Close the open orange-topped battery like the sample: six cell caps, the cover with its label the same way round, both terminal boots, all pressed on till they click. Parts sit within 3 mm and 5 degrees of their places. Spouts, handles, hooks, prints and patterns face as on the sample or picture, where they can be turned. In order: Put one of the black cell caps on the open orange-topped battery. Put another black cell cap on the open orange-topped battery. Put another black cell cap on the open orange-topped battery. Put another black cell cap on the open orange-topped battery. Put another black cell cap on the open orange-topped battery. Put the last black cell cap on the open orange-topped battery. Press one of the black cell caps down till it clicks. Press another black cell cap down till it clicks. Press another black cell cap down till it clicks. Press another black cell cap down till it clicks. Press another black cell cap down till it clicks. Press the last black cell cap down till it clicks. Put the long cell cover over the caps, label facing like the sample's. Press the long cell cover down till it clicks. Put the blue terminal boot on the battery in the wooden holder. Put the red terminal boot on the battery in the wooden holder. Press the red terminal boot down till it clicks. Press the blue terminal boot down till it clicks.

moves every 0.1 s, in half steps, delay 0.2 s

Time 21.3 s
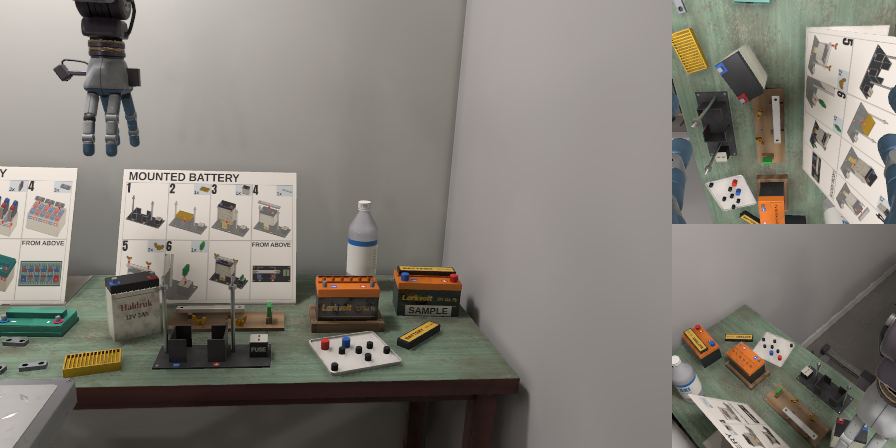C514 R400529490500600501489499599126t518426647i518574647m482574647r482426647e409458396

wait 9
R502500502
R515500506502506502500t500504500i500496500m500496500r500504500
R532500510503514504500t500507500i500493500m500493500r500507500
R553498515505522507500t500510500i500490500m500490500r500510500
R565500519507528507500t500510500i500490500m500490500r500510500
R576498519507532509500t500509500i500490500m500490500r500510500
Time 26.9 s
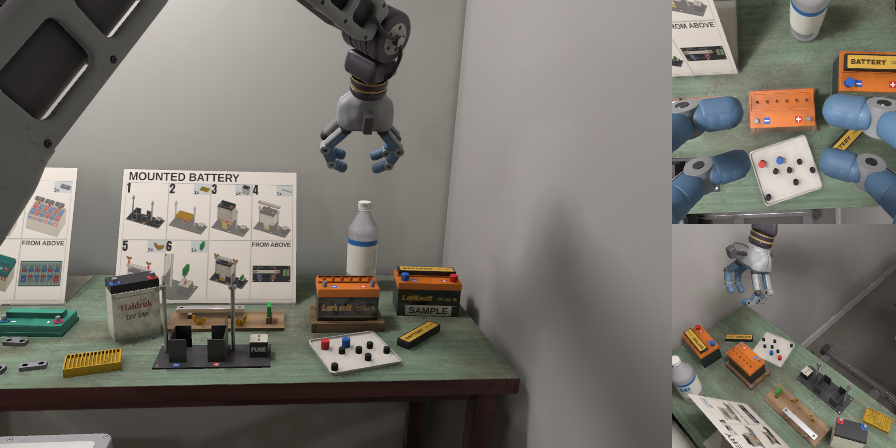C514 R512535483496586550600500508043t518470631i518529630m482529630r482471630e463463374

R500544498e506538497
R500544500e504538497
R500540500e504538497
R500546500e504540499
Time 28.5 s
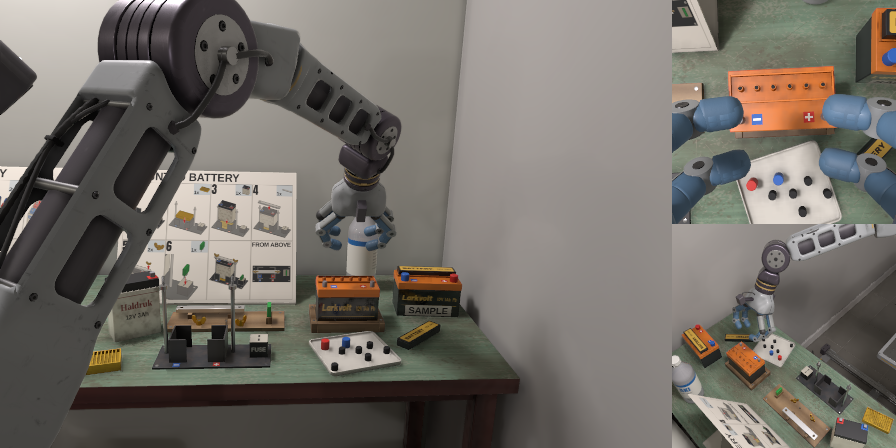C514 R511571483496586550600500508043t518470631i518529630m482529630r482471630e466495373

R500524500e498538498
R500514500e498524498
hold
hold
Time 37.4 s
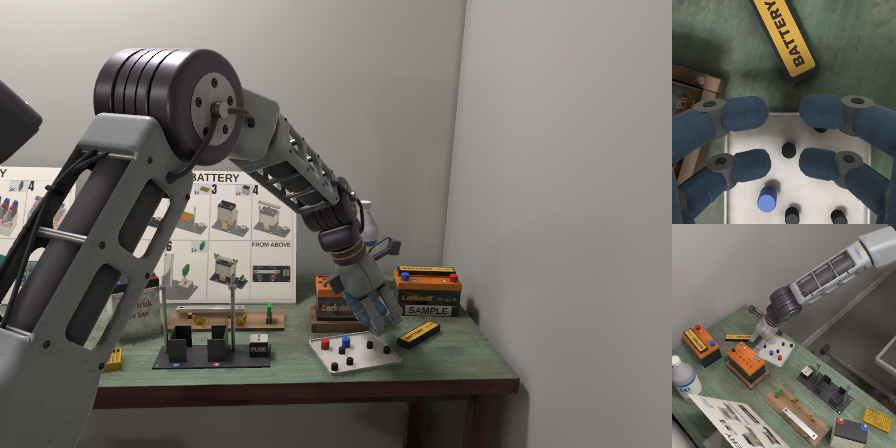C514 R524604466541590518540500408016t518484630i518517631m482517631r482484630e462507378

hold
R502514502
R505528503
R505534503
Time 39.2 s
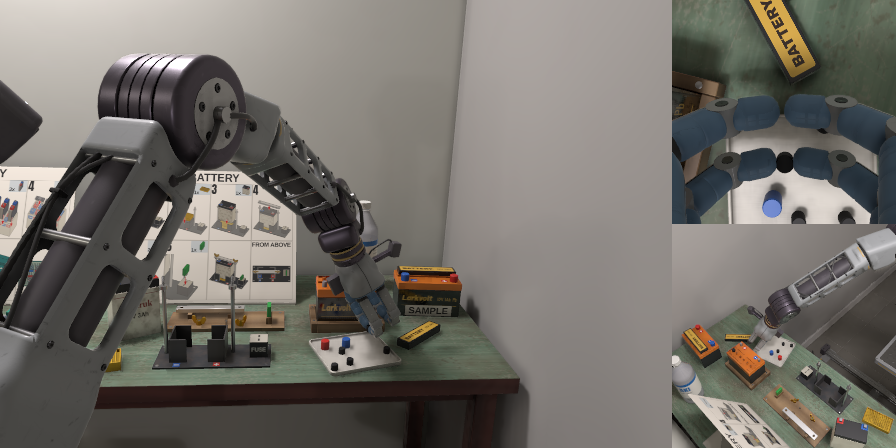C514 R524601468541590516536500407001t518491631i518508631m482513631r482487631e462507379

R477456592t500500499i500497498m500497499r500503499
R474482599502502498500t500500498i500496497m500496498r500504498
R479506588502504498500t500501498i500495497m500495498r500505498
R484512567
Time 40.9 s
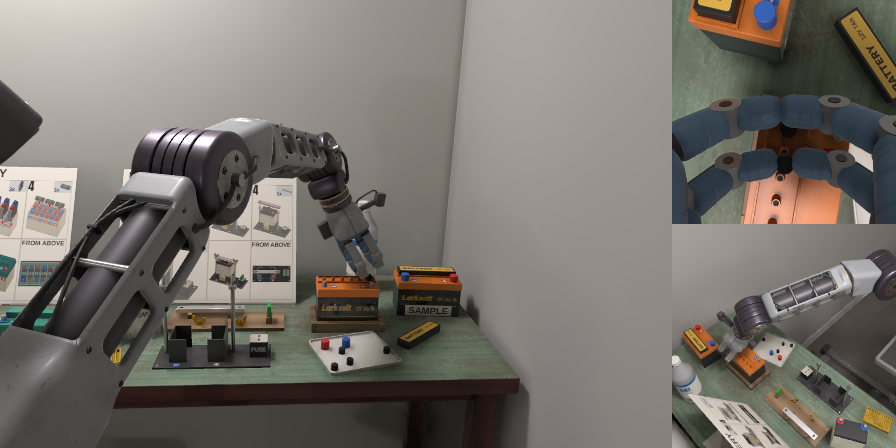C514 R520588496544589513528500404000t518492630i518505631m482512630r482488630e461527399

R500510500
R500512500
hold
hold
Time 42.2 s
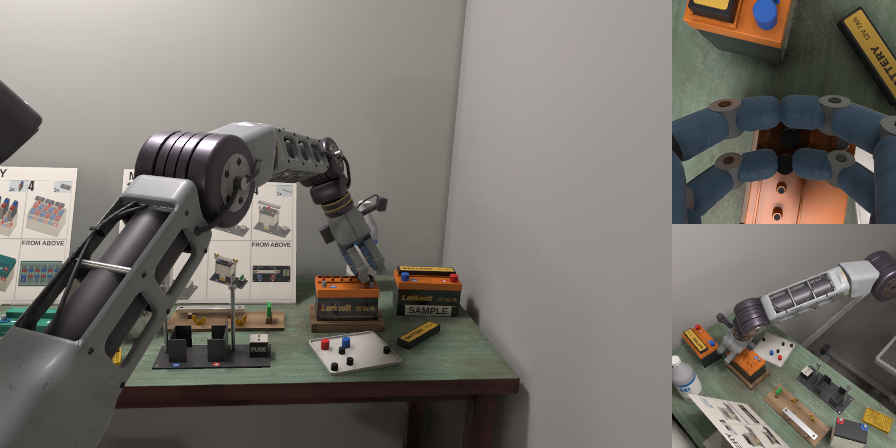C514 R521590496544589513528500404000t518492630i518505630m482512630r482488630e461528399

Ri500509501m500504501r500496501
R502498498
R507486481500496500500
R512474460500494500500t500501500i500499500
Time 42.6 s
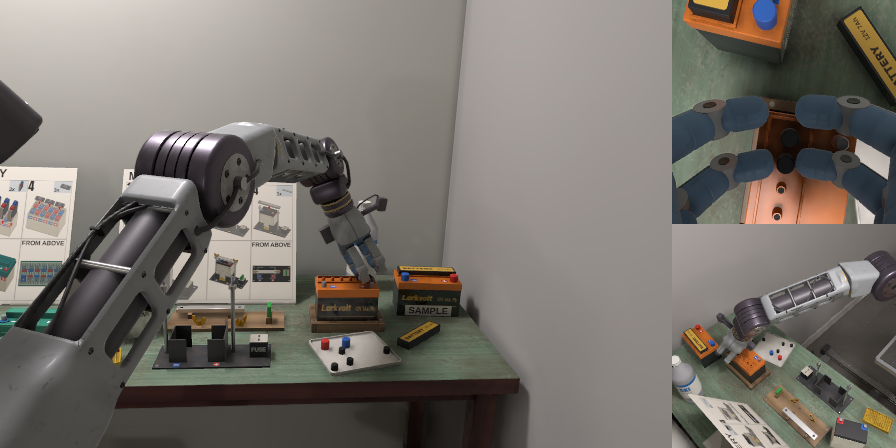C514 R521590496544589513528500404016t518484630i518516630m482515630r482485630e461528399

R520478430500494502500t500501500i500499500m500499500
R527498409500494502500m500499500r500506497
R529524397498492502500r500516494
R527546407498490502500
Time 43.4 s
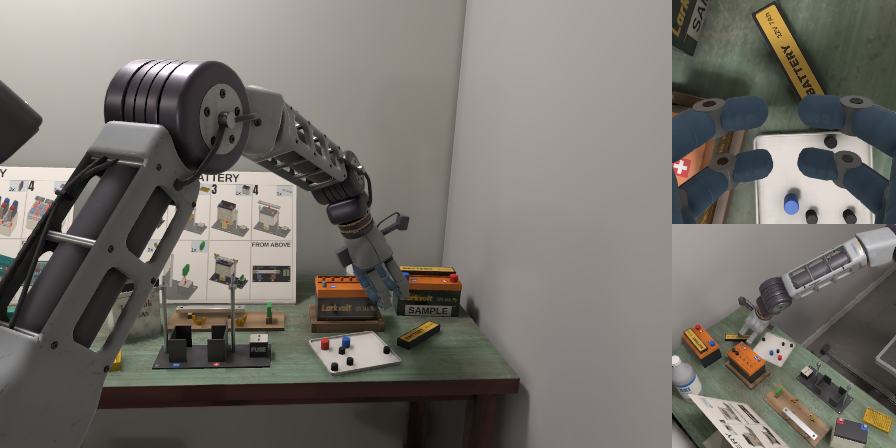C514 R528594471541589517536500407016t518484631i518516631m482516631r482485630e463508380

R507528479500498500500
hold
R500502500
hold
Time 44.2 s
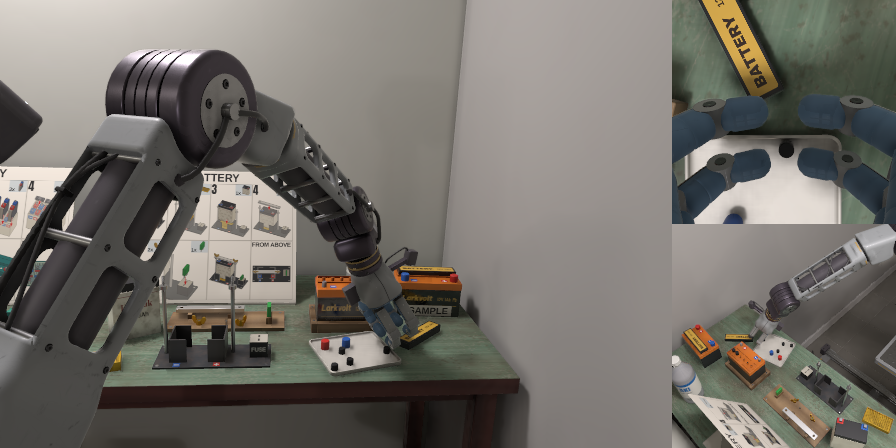C514 R531605462541590518539500408016t518484631i518516631m482516631r482483630e465507377

R502524500
R500516500
R500506500
hold
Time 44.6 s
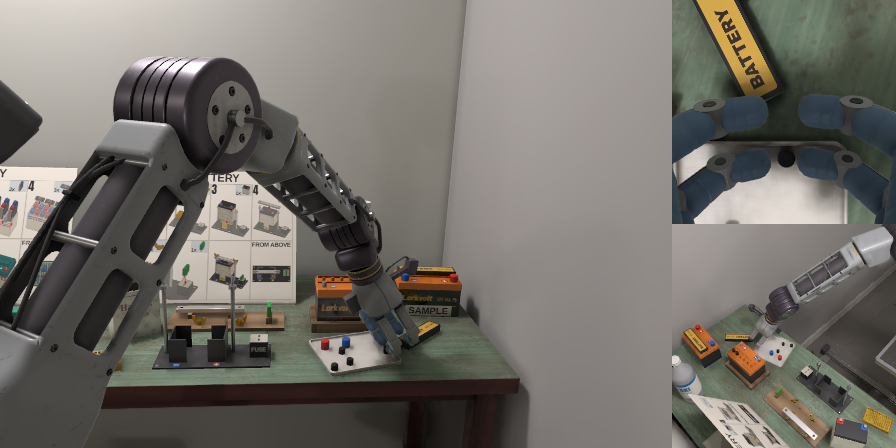C514 R532610462541590517539500408016t518484631i518516631m482516631r482483630e466508378

hold
hold
R500500500t500502500i500498500m500498500r500502500
R500502500t500505500i500495500m500495500r500505500
Rm500495500
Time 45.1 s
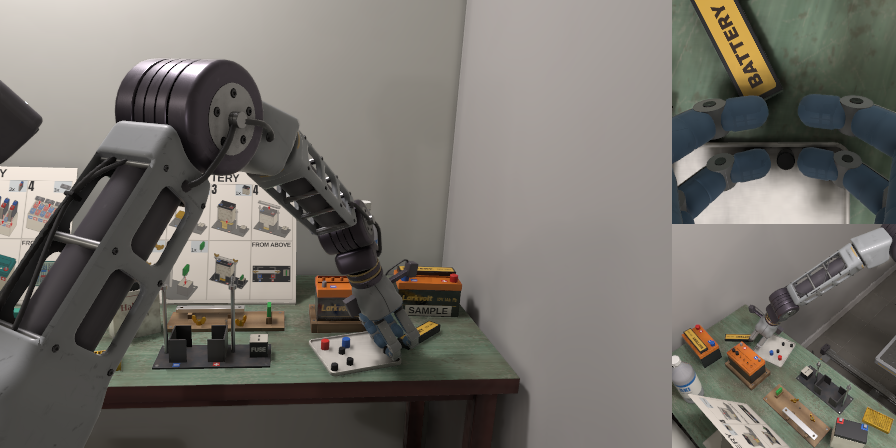C514 R532611462541590517539500408016t518484631i518516631m482516631r482483630e466509378

R500498500t500504500i500495500m500495500r500505500
R497476505t500503500i500495500m500500499r500500501
R494454513500498500500t500503500i500495500r500499500
R484432529t500504500i500495500m500500499r500500499
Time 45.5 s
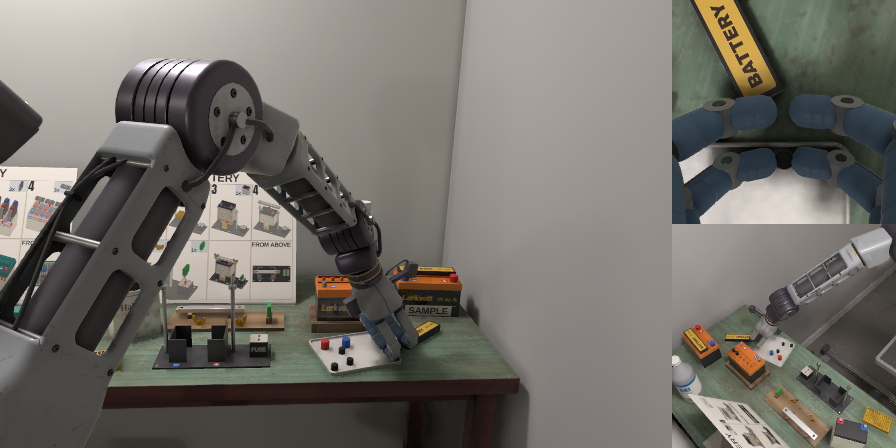C514 R532610462541590517539500408005t518489631i518511631m482512631r482487631e466509378

R478426542500496500500t500504500i500496500r500500499
R469420551500494500500t500504500i500497500
R468426555500494498500t500500499i500498498m500498499r500503499
R461438566500494498500t500500498i500497497m500497498r500504498
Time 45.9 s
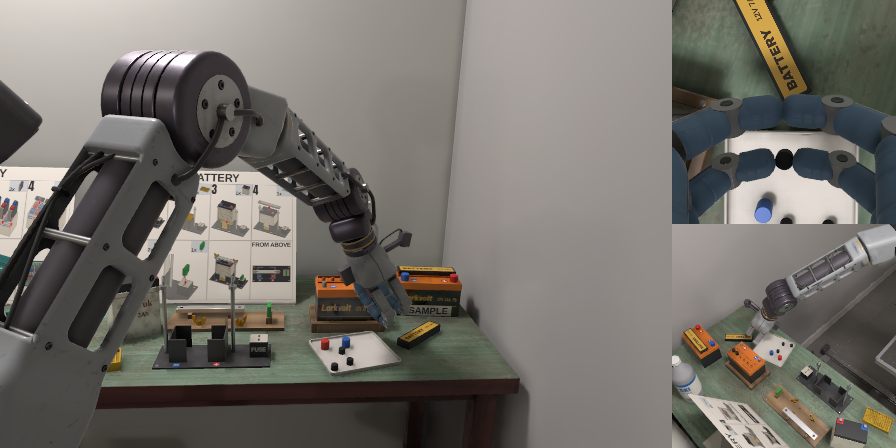C514 R528597468540590518541500409000t518493631i518506631m482513630r482486631e463507378

R458456575502492500500t500501498i500495497m500496498r500505498
R455478581502492500500m500496499
R455492581502492500500
R461508568500492498500
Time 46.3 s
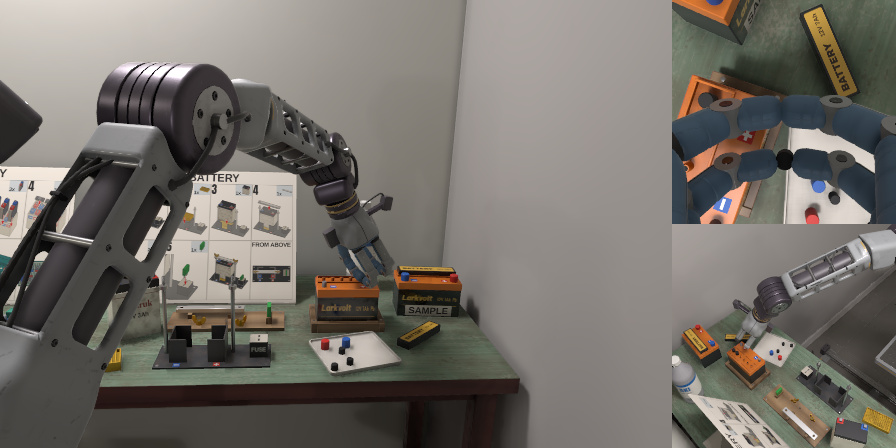C514 R520585482540589521546500411000t518493630i518505630m482512630r482488630e460510382

R471512549
R485510524
R495504509
hold
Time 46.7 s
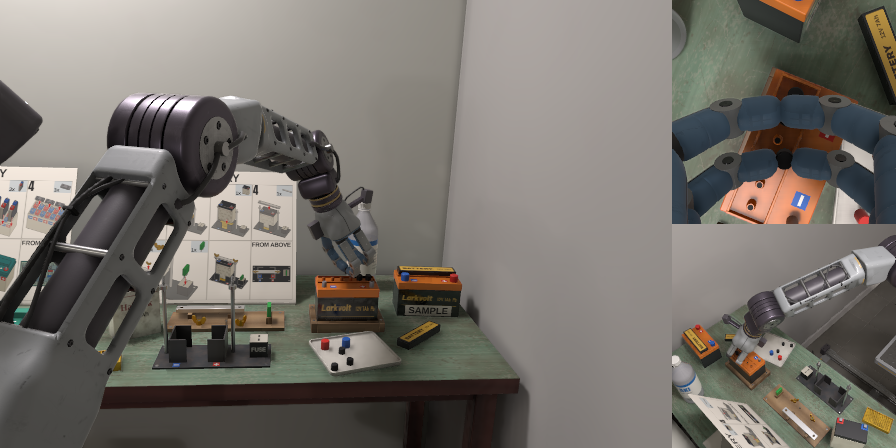C514 R513586495540589522549500413000t518492630i518505630m482512630r482488630e458517391

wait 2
R507502503i500498499
R511504506
R513508506t500501499
R509508505
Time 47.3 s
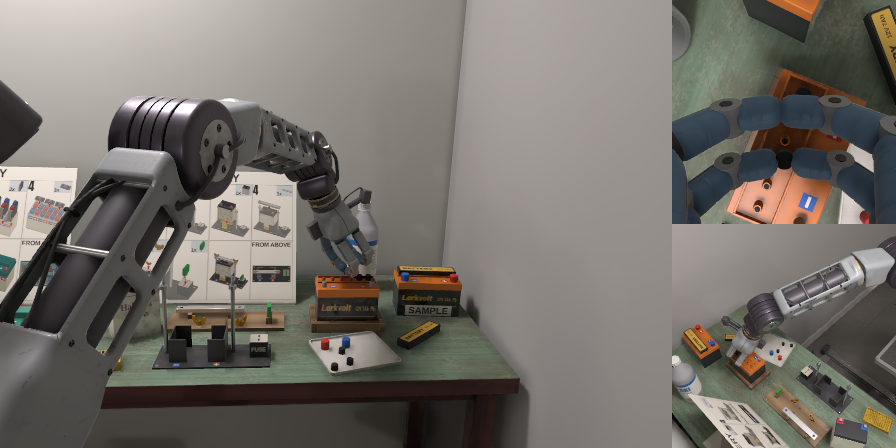C514 R513587495540589523549500413000t518492630i518505630m482512631r482488630e458518392

R505510503
R500510502
R500510500
R500512500
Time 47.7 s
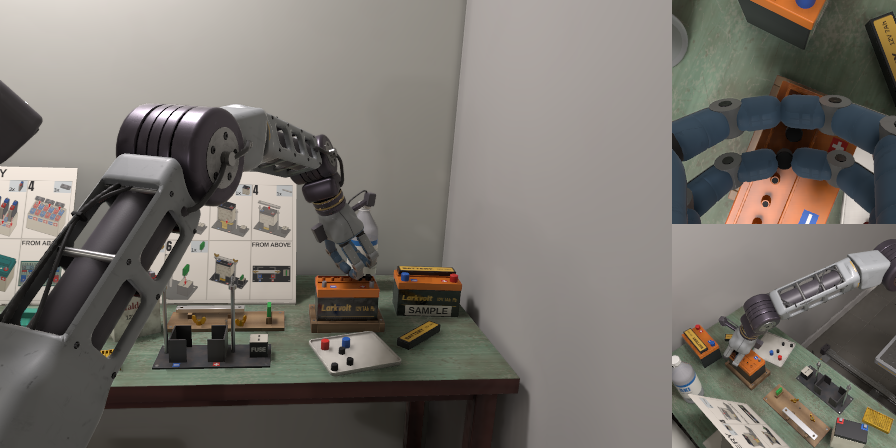C514 R515588496540589523549500413000t518492630i518505630m482512631r482488630e459520394

hold
hold
hold
Rt500501499i500499499m500497499r500503499
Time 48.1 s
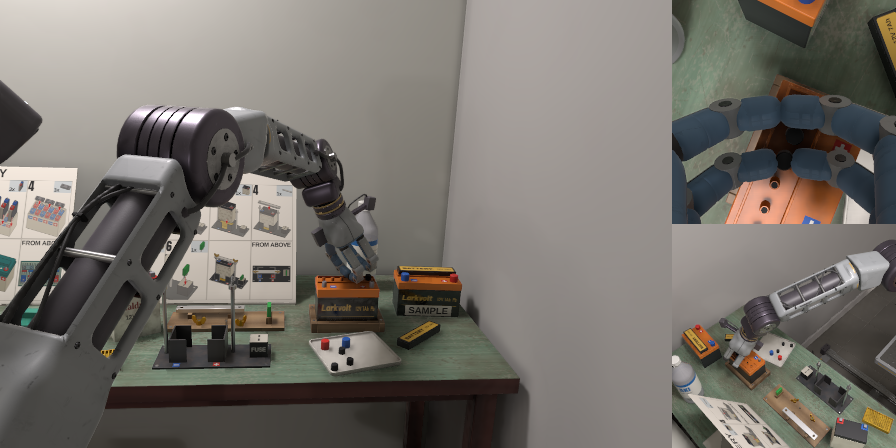C514 R515590496540589523549500413000t518492630i518505630m482512630r482488630e459520394

R500500500t500497500i500504500m500501500r500500499
Rt500492500i500510500m500503500r500497500
Rt500492501i500511500m500504500r500496500
Rm500504500
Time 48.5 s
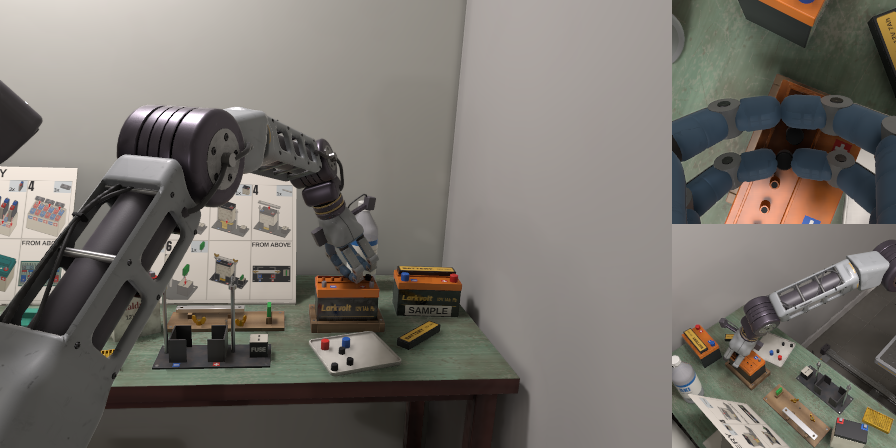C514 R515590496540589522549500413000t518491630i518507630m482512630r482487630e459520394

R500496500500498500500t500498500i500504500m500503501r500497501
R499488494500492500500r500497501
R500480484500484500500r500499501
R498478462500474502500
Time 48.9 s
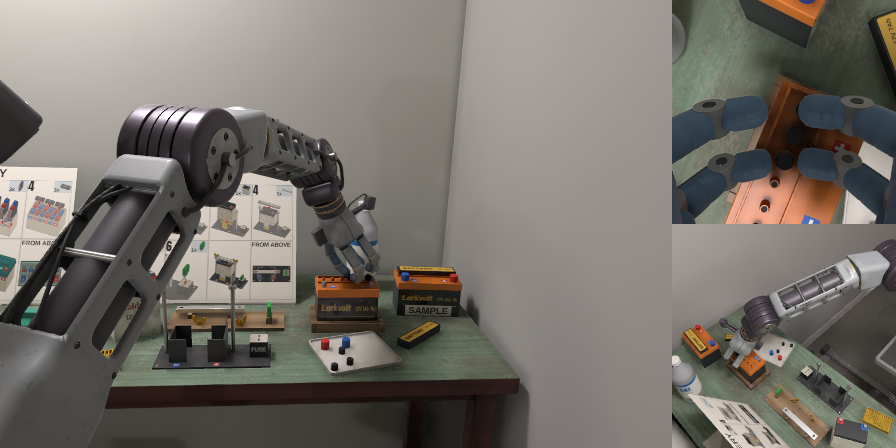C514 R515589496540589523550500414016t518484631i518516630m482516630r482484630e459520394

R498486444500468502500r500501500
R499494437500464502500
R496506444498462500500
R498514444498462500500
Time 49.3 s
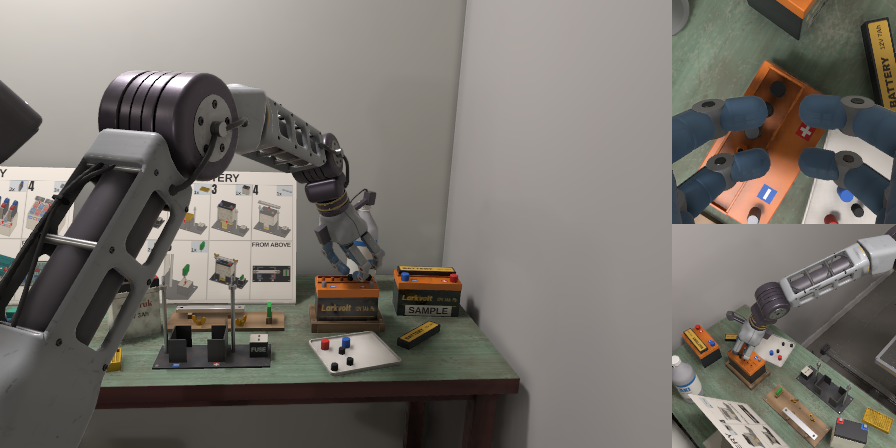C514 R515586488534589530565500424017t518484630i518516630m482516631r482483631e459512385

R496522442498464502500
R499530436498464502500
R496538434498462502500
R496542432498462502500
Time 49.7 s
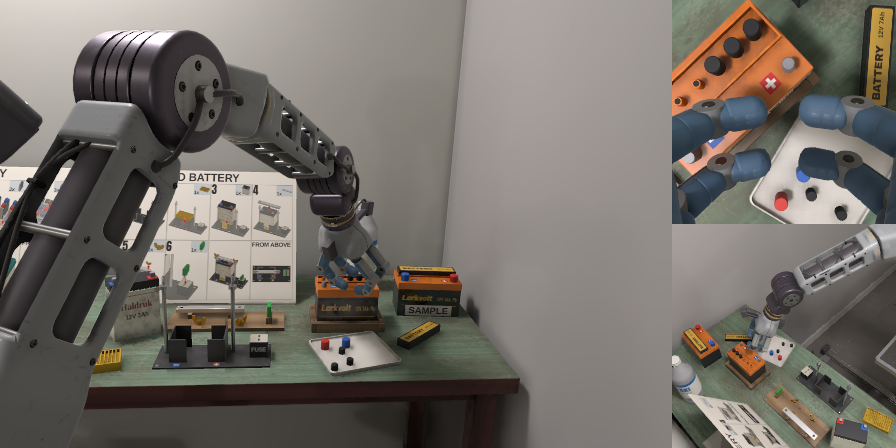C514 R514589477525590537583500444017t518484630i518516630m482516631r482484631e459503374

R496546432498462502500
R497546436498462500500
R497544440498464500500
R495536450498470500500
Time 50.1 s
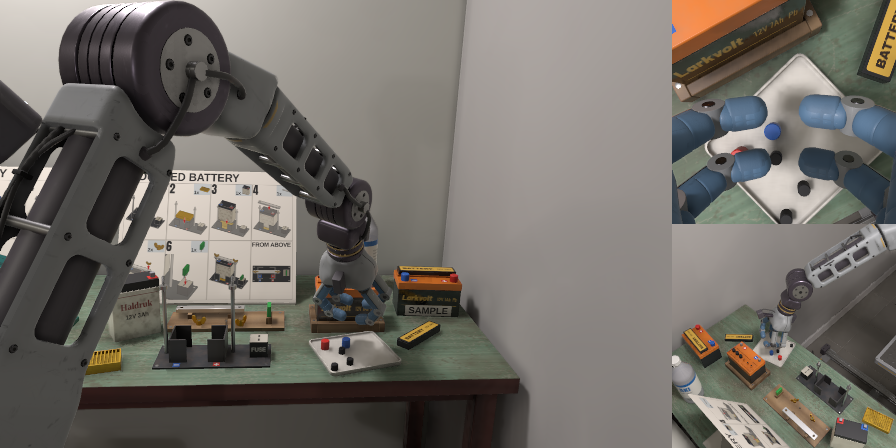C514 R513598463514590541595500468017t518484630i518516630m482516631r482484631e461498366

R496526462500476500500
R499514480500486500500
hold
hold
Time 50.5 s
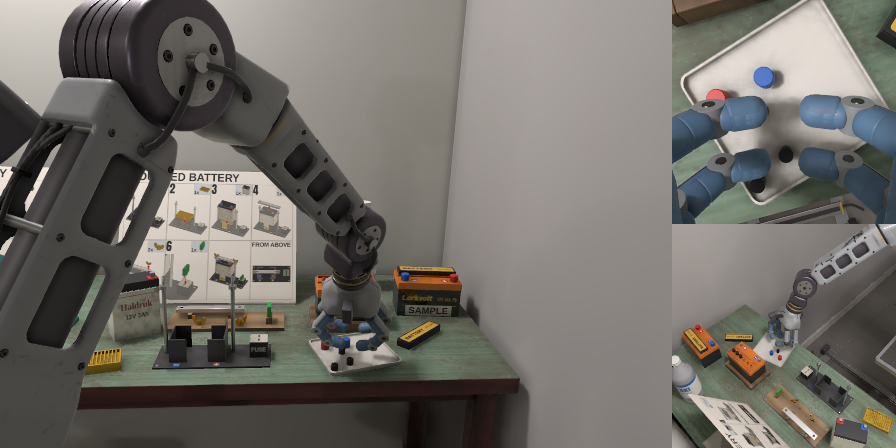C514 R512605454506590543599500487017t518484630i518516630m482516631r482484631e463497361

hold
R498512502
R499522504
R501528504
R500524502
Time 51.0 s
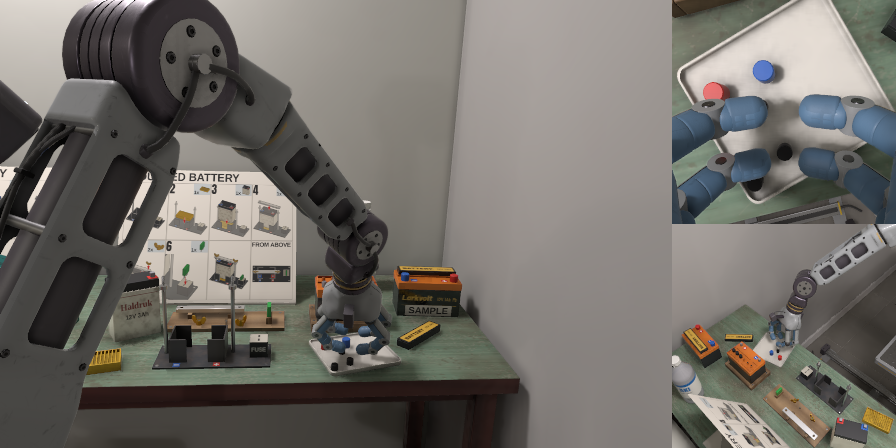C514 R511607454505590542599500488017t518484630i518516630m482516631r482484631e463497362

R500516500
hold
hold
R500502500t500502500i500499500m500498500r500502500
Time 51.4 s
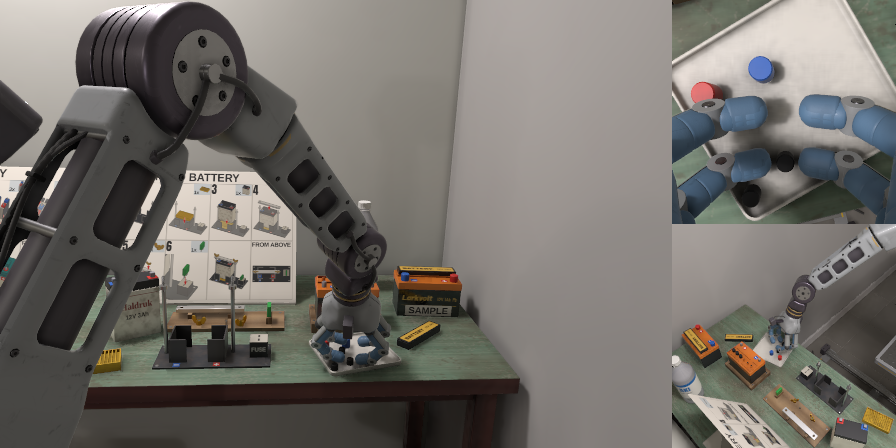C514 R512611454505590542599500488017t518484630i518516630m482516631r482484631e465499364

Rt500505500i500495500m500495500r500505500
Rm500495500r500505500
R500496500t500504500i500495500m500495499r500505499
R501482506500506500500t500503500i500495500m500499499r500501499
R500464514500512500500t500503500i500495500
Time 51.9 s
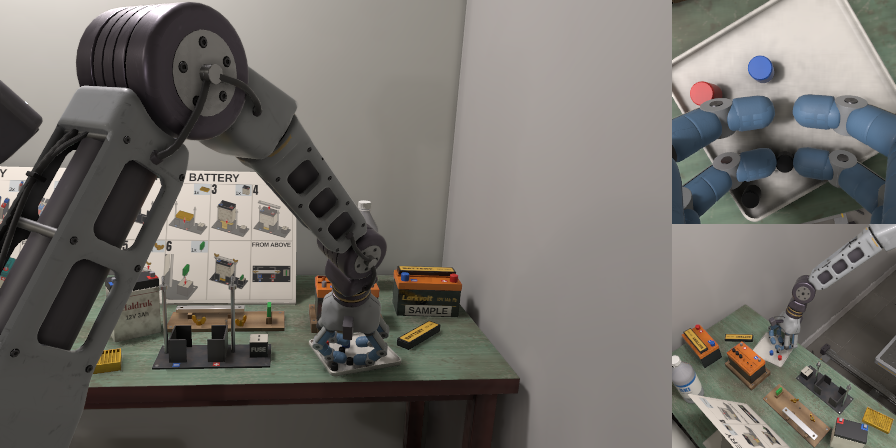C514 R512611454505590542599500487008t518488630i518513630m482513631r482487631e465499364

R499452533500524500500t500503500i500495500
R497448547500532500500t500504500i500495500
R494448555502536500500t500504500
R494448557502538498500t500504500
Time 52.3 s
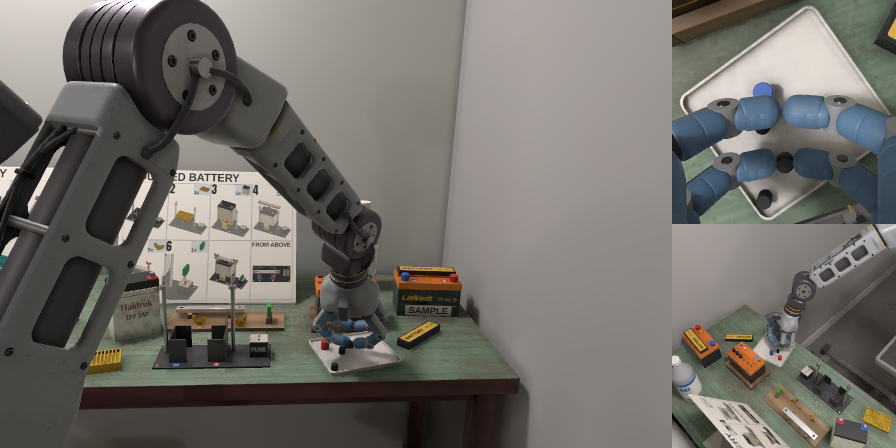C514 R512603458510590542597500476000t518492631i518507630m482513630r482487631e462498363

R495448563502538498500t500500499i500497498m500497499r500503499
R494446568500538500500t500500498
R494452568502538500500t500501498i500495497m500495498r500505498
R493460564502538498500i500496498
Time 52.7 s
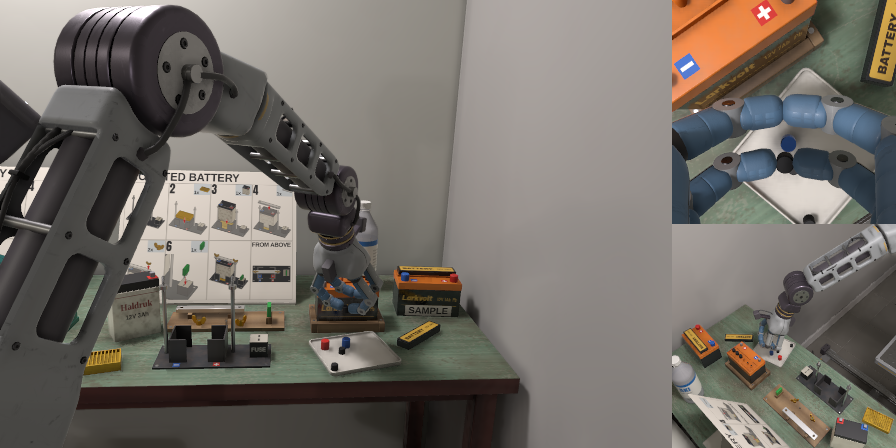C514 R511593471521590538588500452000t518493631i518506631m482513630r482488631e459499368

R494472557502538498500
R494482555502538500500m500496499
R493494562502538500500
R491502566500536498500
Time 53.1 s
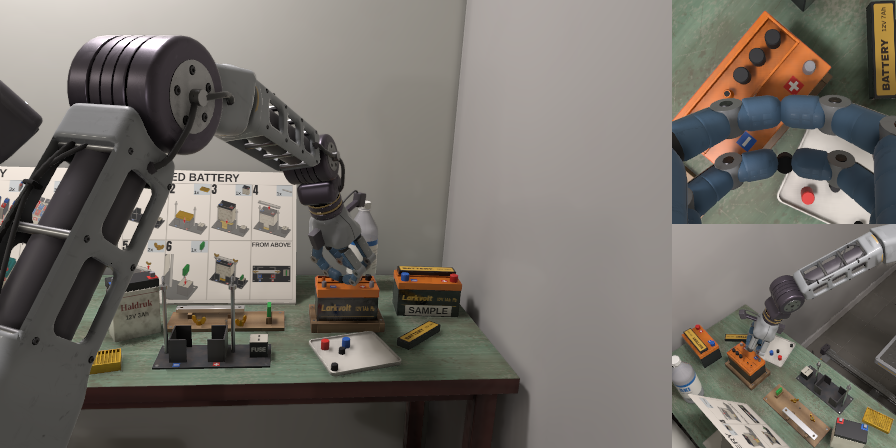C514 R510585483531589532572500430000t518493630i518505630m482512630r482488630e457504376

R491508552500528498500
R494512531502522498500
hold
hold
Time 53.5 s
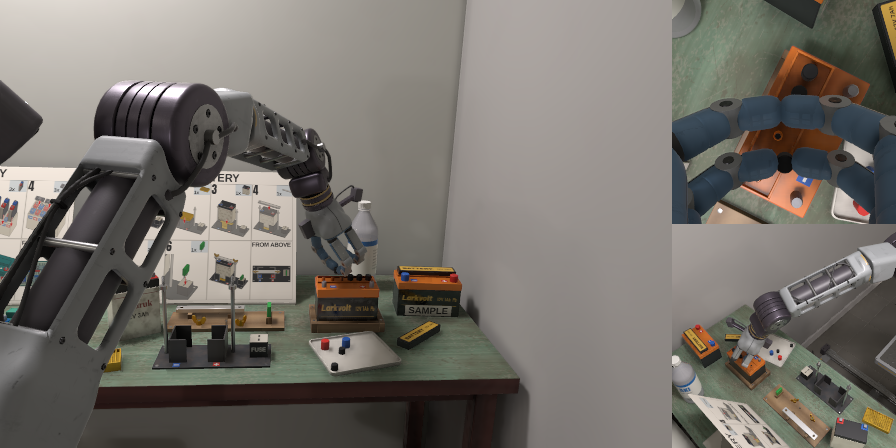C514 R509585494538589524554500416000t518493630i518505630m482512631r482488630e456514389

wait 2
R500500500
R502502502t500501499i500497498
R509504505
R513506508
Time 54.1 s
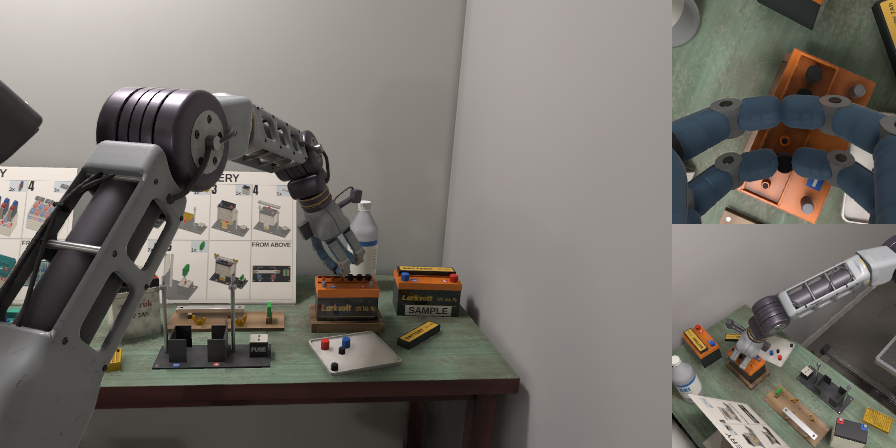C514 R509586495539589524552500414000t518493630i518505630m482512631r482488630e456516391

R513506506i500498499
R509508505
R505510503
R500512502
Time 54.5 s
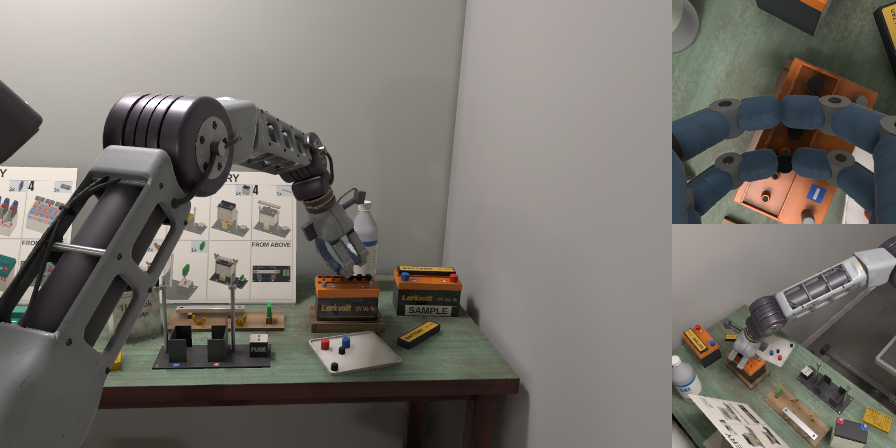C514 R511587496539589524552500414000t518492630i518505630m482512631r482488630e457518392

R500510500
R500510498
hold
R500502500
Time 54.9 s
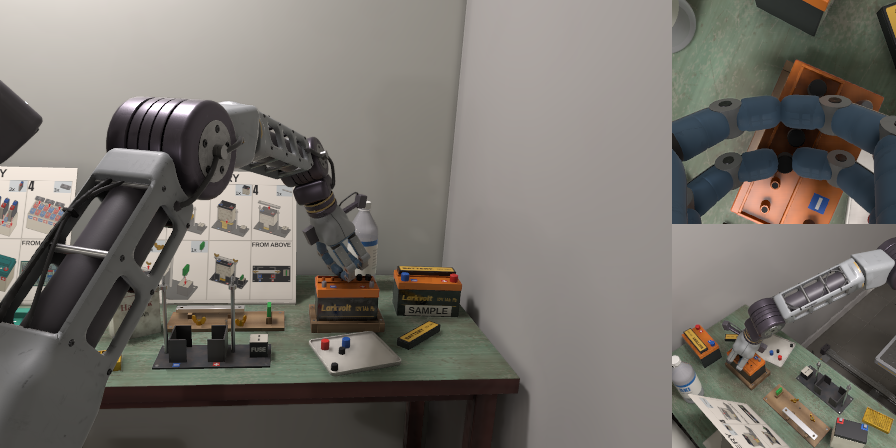C514 R511589496539589524552500414000t518492630i518505630m482512631r482488630e457518393

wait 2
Rt500501499m500497498
R500498500t500497500i500503500m500499499r500501500
Rt500493500i500509500m500503499r500497500
Rt500491501i500511500m500504500r500496500
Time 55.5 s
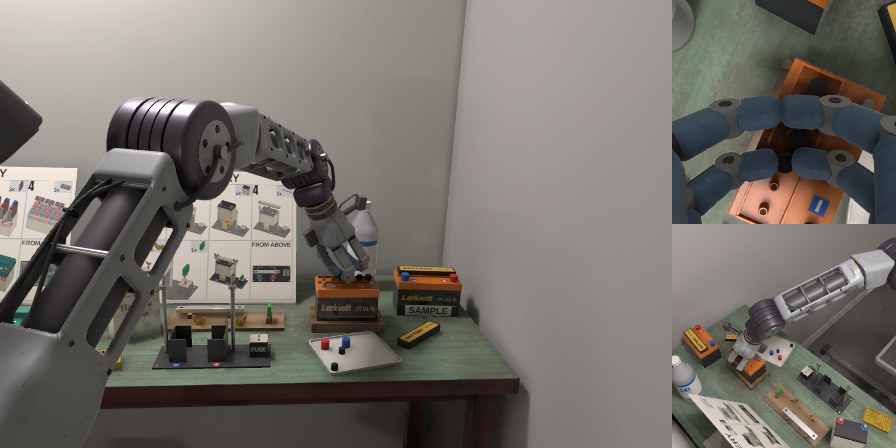C514 R511590496539589524552500414000t518492630i518505630m482512631r482488630e457518393

Rt500494500m500504500r500495500
R499496496t500497500
R501484480500502502500t500500499r500499500
R502474457498504502500t500501500
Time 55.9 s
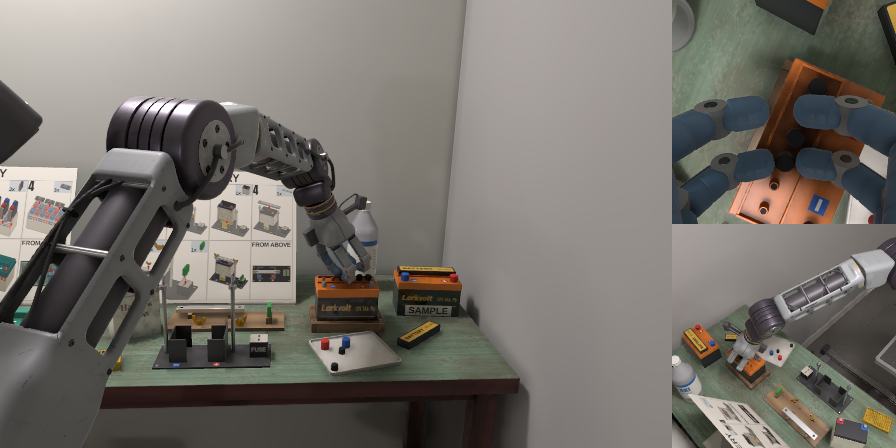C514 R511590496539589524552500414015t518484631i518515630m482515630r482485630e457518393

R501482427498506502500
R503500407498506500500t500500501
R502522401498506502500
R501544407498506502500
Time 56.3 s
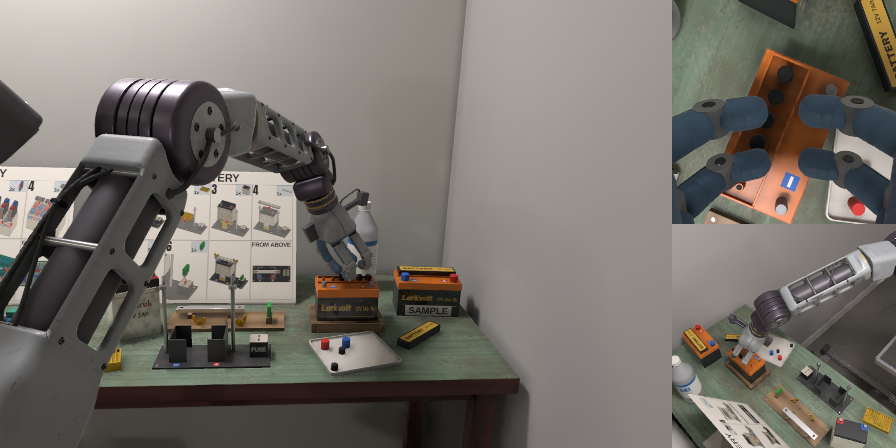C514 R511586488539589522550500413016t518484630i518516630m482516630r482483631e456512386

R502564415498508502500
R501572425
R502566443498504500500
R502552459498504500500
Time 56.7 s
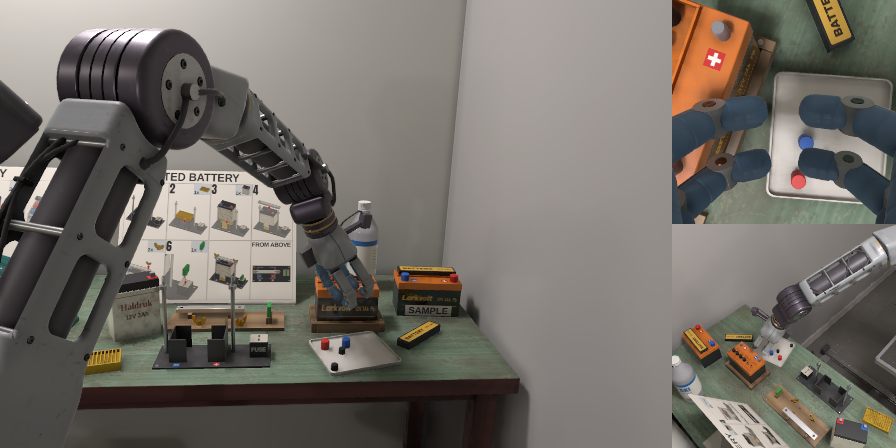C514 R511594469539590520546500411017t518484631i518516630m482516630r482484630e455502375

R501530478
hold
hold
hold
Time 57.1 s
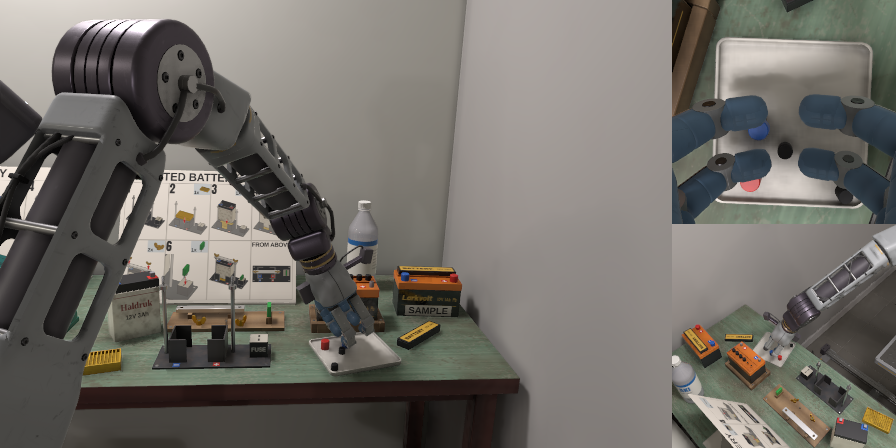C514 R512605460539590519543500410017t518484631i518516630m482516630r482484630e456501373

R503514504
R503528504
R503534504
R500528502
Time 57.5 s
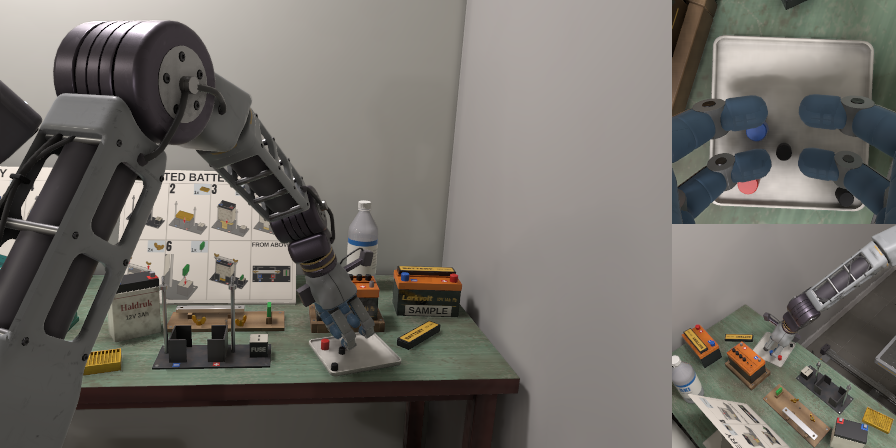C514 R512607460539590519543500410017t518484631i518516630m482516630r482484630e456501373

R500518500
hold
hold
hold
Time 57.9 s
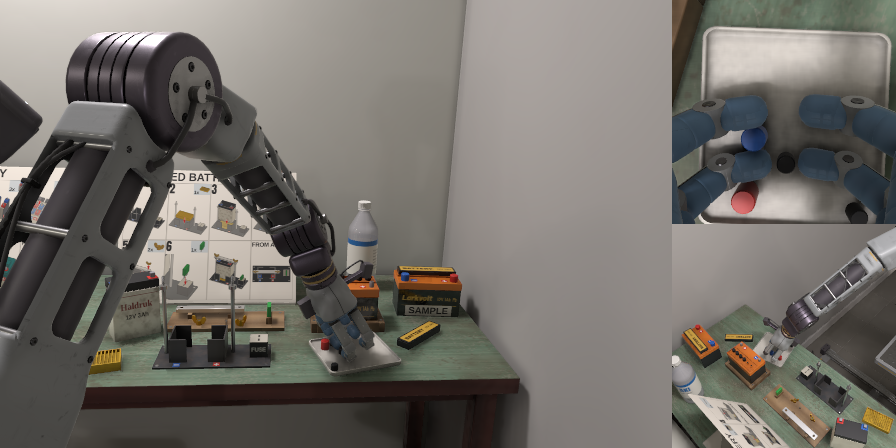C514 R512611460539590519543500410017t518484631i518516630m482516630r482484630e457503375

Rt500504500i500497501m500497501r500503501
R500500500t500505500i500495501m500496501r500504501
Rt500505500i500495500m500496501r500504501
R500496502t500504499i500494499m500495500r500505500
R499472508t500504500i500494500m500499500r500501500
R497444519i500495500
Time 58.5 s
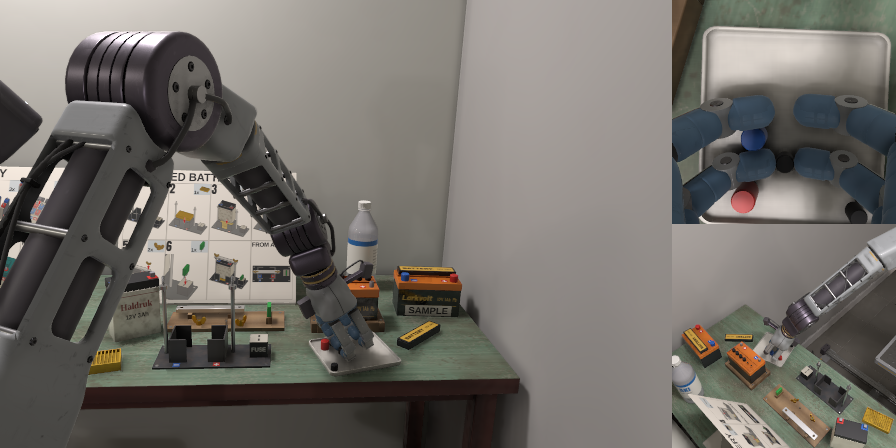C514 R512611460539590518543500410008t518488631i518513631m482513631r482487631e457503375

R491418538502498500500t500503500i500495500m500500499r500500499
R487410552502496500500t500504500
R484412567502494498500t500500499i500499499m500498499r500502499
R479424580500494498500t500501498i500496497m500494497r500506497
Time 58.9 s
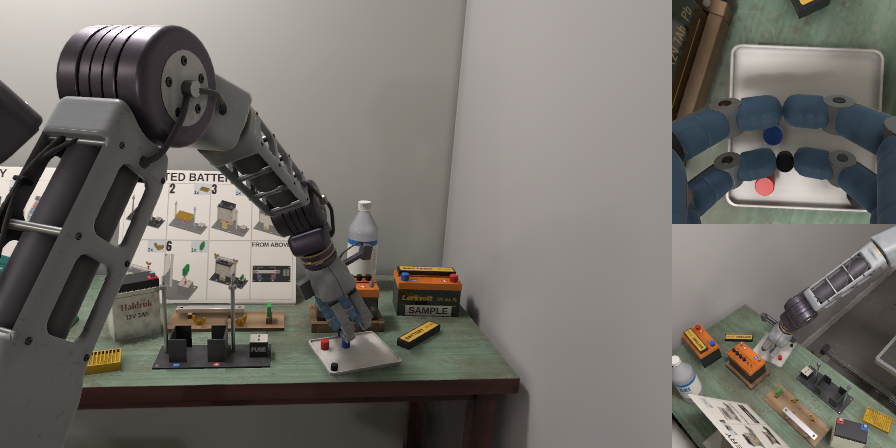C514 R511602464539590519544500410000t518492631i518507631m482513631r482487631e455502374

R477448594500494498500t500500498i500497497m500496498r500504498
R476474600502494498500t500502498i500496497m500495497r500505497
R479500590502494498500t500501500i500498499m500496499r500503499
R484510567t500501500
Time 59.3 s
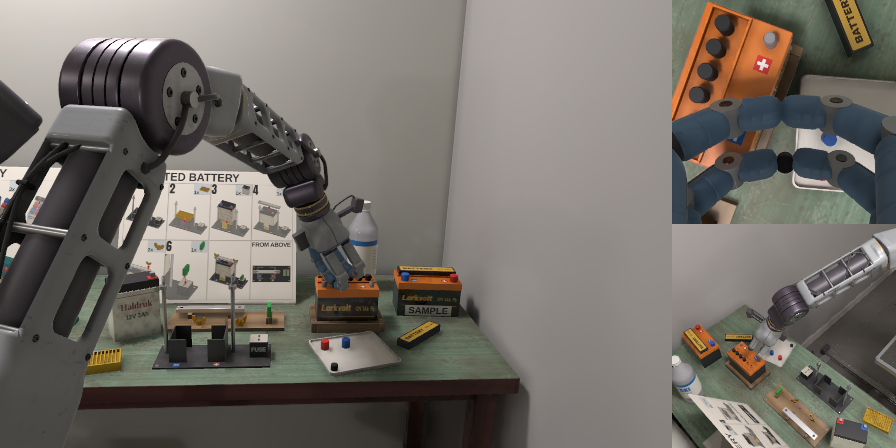C514 R507586480539590521547500412000t518492630i518506630m482512630r482488630e454506380

R491510538502498500500
R498504512502498500500
R500500500
hold
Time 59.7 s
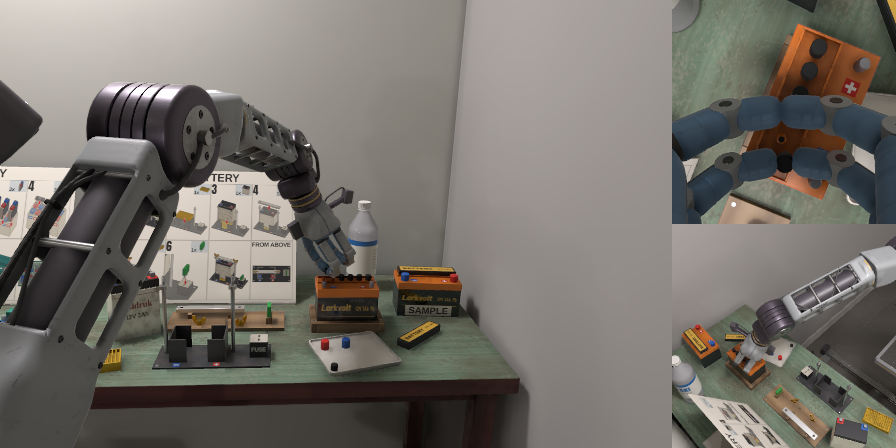C514 R504587494539589522550500413000t518492630i518506630m482512631r482488631e453515391

hold
R507504503
R513506508
R515508508
